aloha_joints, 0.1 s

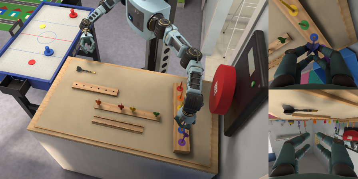R joints 8 45 -25 117 -76 39 30, 452 -51 121, 33 92 -19, -94 34 0, 15, tips 18 -16 131, 19 16 131, -19 16 131, -19 -16 131. L joints 96 90 -81 48 80 -106 -119, 285 724 170, -5 -5 -100, -24 97 -4, 0, tips 18 7 128, 19 -8 129, -19 -4 130, -19 4 130. Torso joints 640. Base. Camera 753 1015 1142, -31 -50 -81, -85 53 0
[1.678, 1.579, -1.407, 0.846, 1.392, -1.845, -2.078, 0.00, 0.018, 0.007, 0.128, 0.019, -0.008, 0.129, -0.019, -0.004, 0.130, -0.019, 0.004, 0.130, 0.134, 0.787, -0.438, 2.050, -1.327, 0.675, 0.530, 0.14, 0.018, -0.016, 0.131, 0.019, 0.016, 0.131, -0.019, 0.016, 0.131, -0.019, -0.016, 0.131, 0.640, 0.000, 0.000, 0.000]

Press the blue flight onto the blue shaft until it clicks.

[1.663, 1.572, -1.372, 0.769, 1.402, -1.834, -1.530, 0.00, 0.018, -0.022, 0.108, 0.019, 0.034, 0.091, -0.019, 0.036, 0.089, -0.019, -0.036, 0.089, 0.134, 0.787, -0.438, 2.050, -1.327, 0.675, 0.529, 0.14, 0.018, -0.016, 0.131, 0.019, 0.016, 0.131, -0.019, 0.016, 0.132, -0.019, -0.016, 0.131, 0.640, 0.000, 0.000, 0.000]
